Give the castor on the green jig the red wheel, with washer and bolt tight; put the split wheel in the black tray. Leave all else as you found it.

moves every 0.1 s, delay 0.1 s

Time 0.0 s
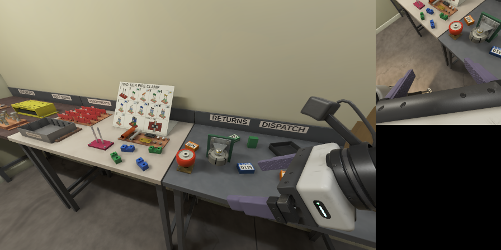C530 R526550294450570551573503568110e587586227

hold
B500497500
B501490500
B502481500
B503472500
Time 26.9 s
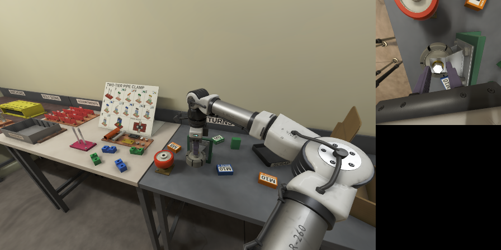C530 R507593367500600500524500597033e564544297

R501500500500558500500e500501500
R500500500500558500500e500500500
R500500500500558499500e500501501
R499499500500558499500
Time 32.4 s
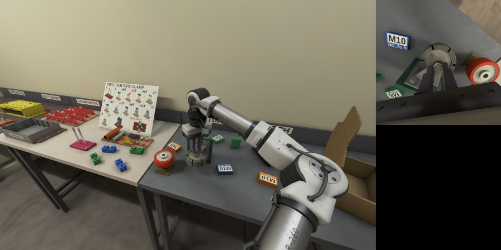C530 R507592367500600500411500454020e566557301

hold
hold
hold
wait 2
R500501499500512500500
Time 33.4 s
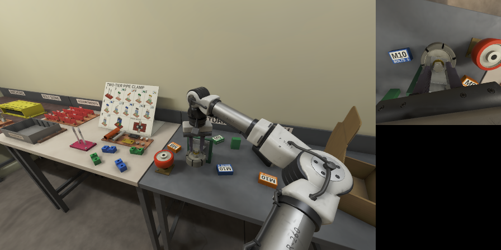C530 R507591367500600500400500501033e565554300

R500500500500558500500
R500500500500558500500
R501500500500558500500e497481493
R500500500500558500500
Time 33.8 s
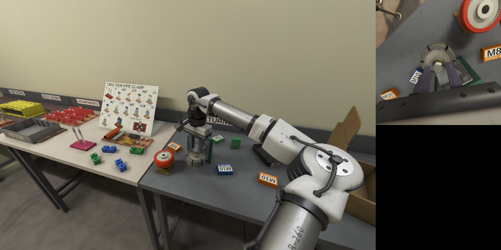C530 R507591367500600500431500573033e565549298

R500500500500558500500e497488496
R500500500500558500500e500498499
R501501500500558500500
R500500500500558500500e501503501
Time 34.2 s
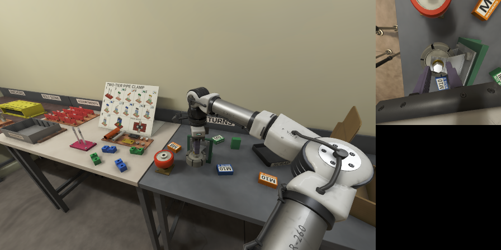C530 R507592367500600500505500600033e564544297

R499500500500558500500
R499500500500558500500e501504501
R501500500500558499500e500499500
R500500500500558500500e501501500
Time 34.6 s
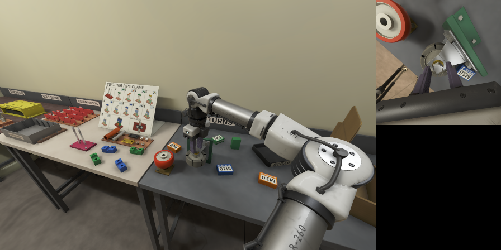C530 R507592367500600500575500566033e564544297

R500501500500558500500e500501500
R500501500500558500500e500499499
R500500500500558500500e500502501
R500500500500559499500
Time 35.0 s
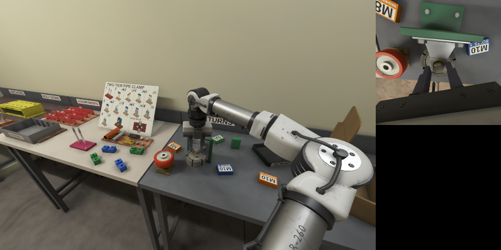C530 R507592367500600500600500491033e564544297

R500501500500558500500e500502501
R500500500500558500500e501503501
R500500500500558500500e501504501
R500500500500558499500e500501501
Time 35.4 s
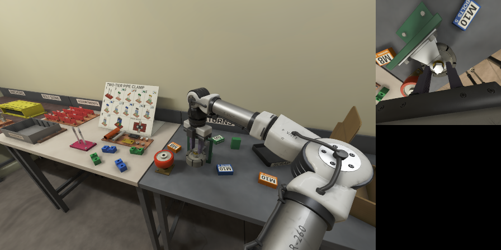C530 R507592367500600500563500422033e564544297

R500500500500558500500
R500500500500546500500
R500500500500525500500
R500500500
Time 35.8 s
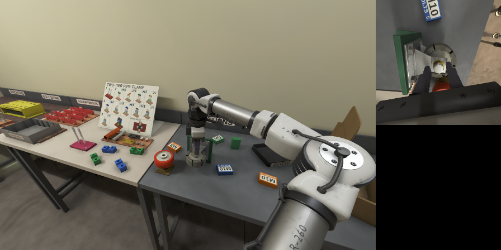C530 R507592367500600500498500400033e563543296

hold
R501501500500500500467
R500500500
hold
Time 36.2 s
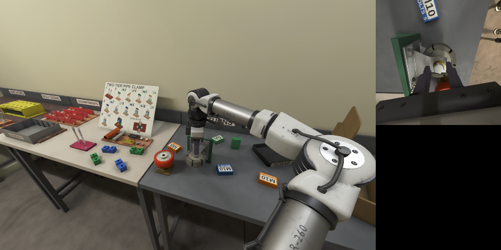C530 R507592367500600500495500400033e563542296

hold
hold
hold
R500500500500488500500
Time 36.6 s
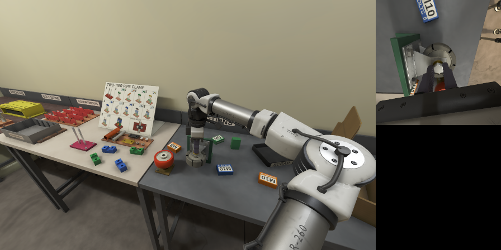C530 R507592367500600500495500400020e563542296

R500500500500466500500
R500499500500449500500
R500499500500443500500
R500499500500442500500e503519507
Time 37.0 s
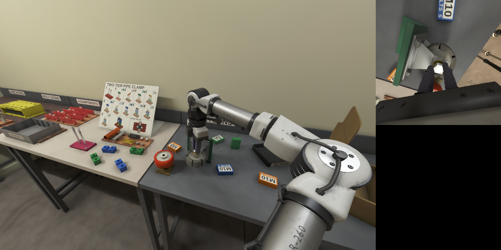C530 R507592367500600500543500410020e564545297

R500499500500442500500
R500499500500442500500
R500499500500442500500
R500499500500442501500e500501501
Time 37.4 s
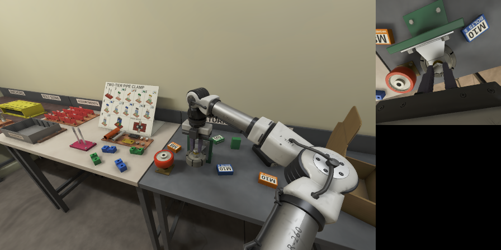C530 R507592367500600500595500468020e565552299

R500499500500442500500
R500498500500442500500
R500498500499442501500e499498500
R500498500500442500500
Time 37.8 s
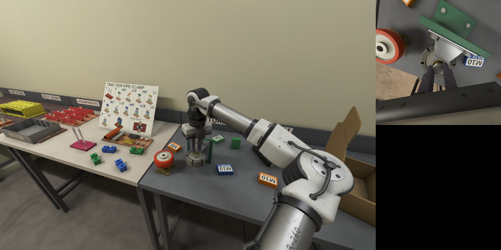C530 R507592367500600500589500546020e565554300

R500498500500442500500e499500501
R501498500499442500500e500498499
R501498500500442501500
R501498500500442500500e499497500
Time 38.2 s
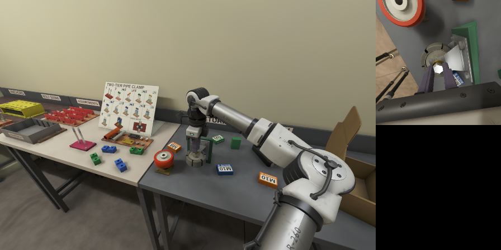C530 R506592367500600500528500596020e565553300

R501497500499442500500e498493499
R500497500499442500500
R501497501500442500500e499500501
R501497501499442500500e499497500
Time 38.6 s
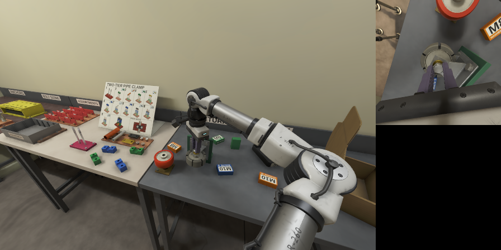C530 R507592367500600501450500587020e565553300

R501497501500442500500
R500497501500442500500e499500501
R500497501500442500500e498496500
R500497501500442500500
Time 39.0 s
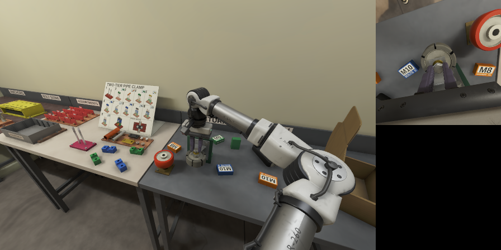C530 R506592367500600500403500524020e565554300

R500496501500442500500
R500496501500454500500
R500496501500475500500
hold
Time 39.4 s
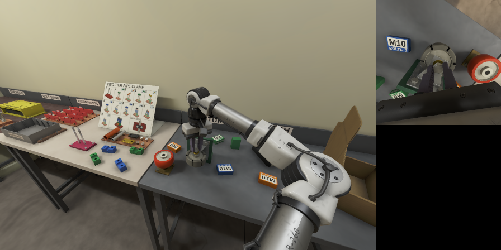C530 R507591367500600500410500456020e566556301

hold
hold
R500497501500501500513
hold
hold
